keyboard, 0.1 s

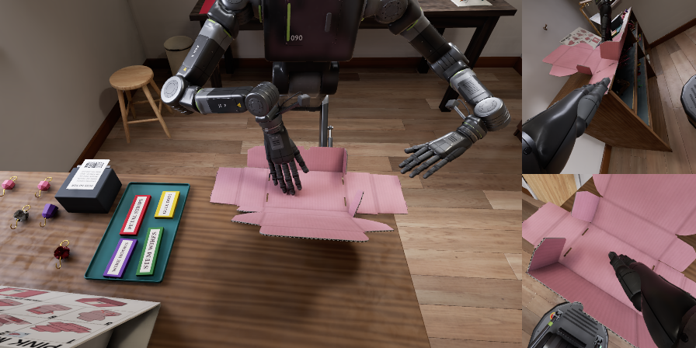R 74 631 634, 35 84 41, 6 42 -91, 30, tips 55 104 74, 27 143 97, 4 153 102, -18 145 97, -39 121 88. L 466 673 617, -22 97 -10, 90 25 37, 29, tips 57 -104 74, 26 -141 101, 5 -154 102, -18 -145 98, -40 -122 86. Base. Camera 1454, -3 74 67, 100 4 0

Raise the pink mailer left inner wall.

R> x15 L> a3 f9 w21 k1 q6 j1 index 0 1 1
